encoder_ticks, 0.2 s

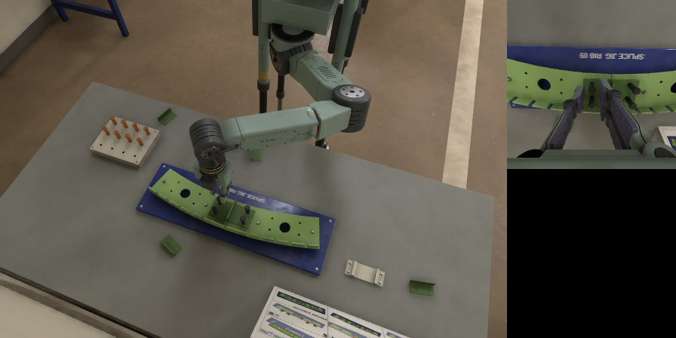R joints -46 108 79 96 71 98 127, 730 -42 959, 1 -1 -100, -2 100 -1, 23. Torso joints 602. Base. Camera 1084 222 1823, -45 -20 -87, -36 93 -3
1520,3277,2944,3136,2854,3162,3488,23,602,0,0,2048

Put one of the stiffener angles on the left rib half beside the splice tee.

1460,3292,2909,3233,2818,3159,3387,18,602,0,0,2048
